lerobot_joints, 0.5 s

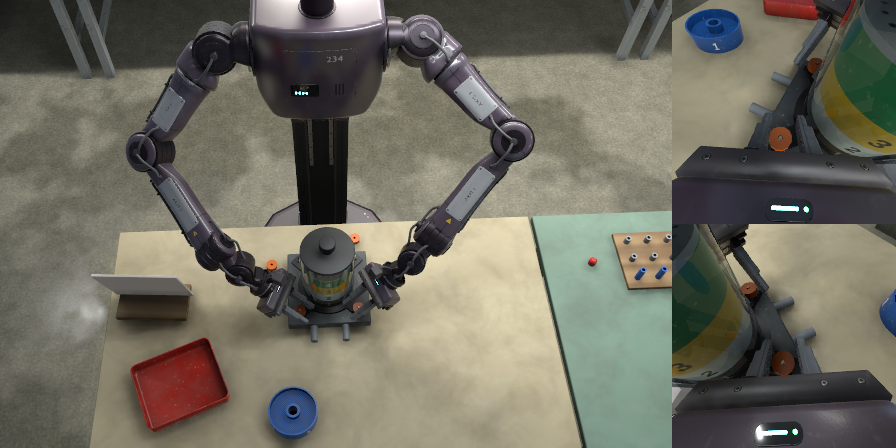R joints 26 40 -57 84 -34 1 -150, 486 -56 50, 28 72 -64, 93 -37 -1, 33. L joints 56 46 -105 88 -7 6 -126, 481 61 51, 29 -70 -65, -92 -38 0, 32. Torso joints 810. Base. Camera 1251 -11 1643, -54 2 -84, 4 100 0
{"right_j1.pos": 25.7, "right_j2.pos": 40.2, "right_j3.pos": -57.1, "right_j4.pos": 84.1, "right_j5.pos": -34.4, "right_j6.pos": 0.7, "right_j7.pos": -150.0, "right_grip.pos": 30, "left_j1.pos": 56.3, "left_j2.pos": 45.6, "left_j3.pos": -105.4, "left_j4.pos": 88.3, "left_j5.pos": -6.8, "left_j6.pos": 6.4, "left_j7.pos": -125.9, "left_grip.pos": 29, "t1.pos": 810.3, "forward.pos": 0.0, "left.pos": 0.0, "turn_left.pos": 0.0}

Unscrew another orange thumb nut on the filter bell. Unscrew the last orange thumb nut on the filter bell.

{"right_j1.pos": 23.7, "right_j2.pos": 43.4, "right_j3.pos": -56.9, "right_j4.pos": 87.2, "right_j5.pos": -33.1, "right_j6.pos": 1.2, "right_j7.pos": -149.8, "right_grip.pos": 29, "left_j1.pos": 56.5, "left_j2.pos": 47.6, "left_j3.pos": -105.2, "left_j4.pos": 87.3, "left_j5.pos": -7.3, "left_j6.pos": 9.2, "left_j7.pos": -126.5, "left_grip.pos": 29, "t1.pos": 810.2, "forward.pos": -0.1, "left.pos": 0.1, "turn_left.pos": 0.0}
